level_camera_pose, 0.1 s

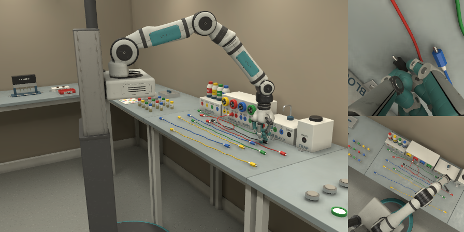R 408 559 1536, 0 100 0, -59 0 81, 20, tips 0 30 91, 12 -3 150, -3 -10 128, 7 -12 110, -14 -3 150. Base. Camera 578, -1 27 96, 100 3 0
R602640634500600500441500581020t500500500i500500500m500500500r500500500l500500500 B500500500

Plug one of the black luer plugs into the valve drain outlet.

R602640634500600500441500581026t500498508i504498501m494496492r503498491l496498501
